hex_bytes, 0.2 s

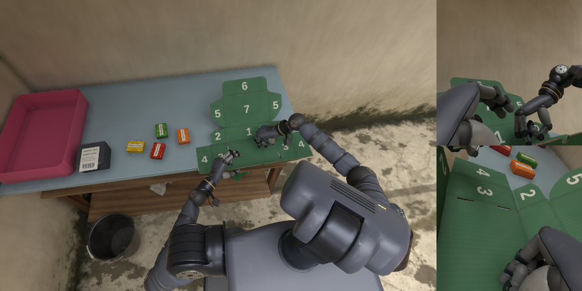R 180 957 578, -12 98 -14, -94 -7 33, 0, tips 21 44 80, 17 47 124, 6 43 74, -10 40 66, -22 39 60. L 65 889 456, 83 36 43, 0 76 -65, 59, tips 11 -11 125, 23 -85 125, 6 -85 125, -10 -40 66, -22 -39 60. Base. Camera 972, -2 85 52, 100 2 0

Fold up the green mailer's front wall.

800800800800800800FFF8008008008067FE80380080080080080080080080080074F88F6DE77582778859F81C811800800800800800800800800800800800800800800800800
